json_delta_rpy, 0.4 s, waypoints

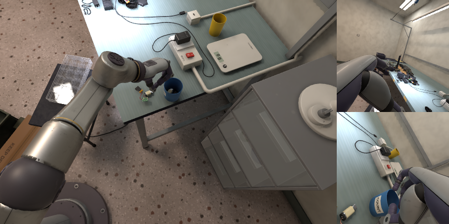R 801 -226 846, 9 -37 -93, 97 -18 17, 11, tips 17 28 113, 25 75 115, 5 36 98, -11 30 88. L 427 120 1053, 80 -32 -52, -52 -79 -33, 106, tips 17 12 136, 28 -115 137, 6 -116 138, -18 -116 134. Camera 470 -388 1456, 36 13 -92, 48 -87 6

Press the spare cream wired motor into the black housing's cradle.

{"right": {"position": {"x": -22.8, "y": 49.5, "z": -28.7}, "rotation": {"roll": 14.1, "pitch": 2.0, "yaw": -20.6}, "thumb": {"thumb_x": 0.0, "thumb_y": 0.3, "thumb_z": 0.0}, "index": {"index_x": -0.6, "index_y": 0.1, "index_z": -0.1}, "middle": {"middle_x": 0.0, "middle_y": 0.2, "middle_z": -0.6}, "ring": {"ring_x": 0.0, "ring_y": 0.1, "ring_z": -0.2}}, "left": {"position": {"x": 0.0, "y": 0.0, "z": 0.1}}}
